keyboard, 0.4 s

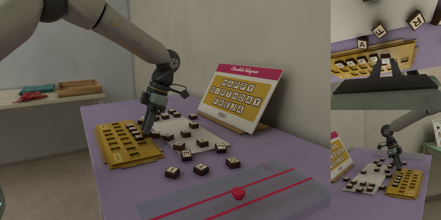R -73 262 710, -35 93 -13, 27 -3 -96, 27. Camera 322, -1 27 96, 100 4 0

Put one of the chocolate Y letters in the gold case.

> a10 f5 s5 q5 j2 x4
